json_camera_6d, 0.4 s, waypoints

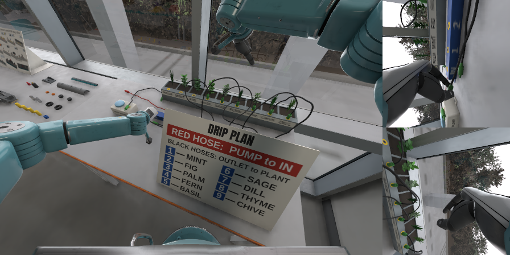R 217 -253 507, 64 52 56, 3 -75 66, 10, tips 15 29 125, 15 64 125, 6 44 74. L -236 -50 705, -55 12 82, -55 69 -47, 3, tips 14 -33 124, 16 -57 126, 7 -45 66. Base. Head 0 50. Camera 552, 0 -64 -77
{"right": {"position": [0.217, -0.253, 0.507], "rotation": [-0.765, 0.408, 0.498, 0.028, -0.752, 0.659], "gripper": 0.010, "thumb": [0.015, 0.029, 0.125], "index": [0.015, 0.064, 0.125], "middle": [0.006, 0.044, 0.074]}, "left": {"position": [-0.236, -0.050, 0.705], "rotation": [0.623, 0.716, 0.315, -0.553, 0.688, -0.470], "gripper": 0.003, "thumb": [0.014, -0.033, 0.124], "index": [0.016, -0.057, 0.126], "middle": [0.007, -0.045, 0.066]}, "base": [0.000, 0.000, 0.000], "head": [0.000, 0.871]}

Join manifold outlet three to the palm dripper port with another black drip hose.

{"right": {"position": [0.217, -0.253, 0.507], "rotation": [-0.760, 0.412, 0.503, 0.022, -0.757, 0.654], "gripper": 0.011, "thumb": [0.015, 0.028, 0.125], "index": [0.015, 0.065, 0.125], "middle": [0.007, 0.044, 0.075]}, "left": {"position": [-0.235, -0.051, 0.706], "rotation": [0.619, 0.720, 0.312, -0.560, 0.684, -0.467], "gripper": 0.000, "thumb": [0.014, -0.039, 0.122], "index": [0.017, -0.052, 0.124], "middle": [0.007, -0.045, 0.066]}, "base": [-0.003, 0.040, 0.003], "head": [0.000, 0.871]}
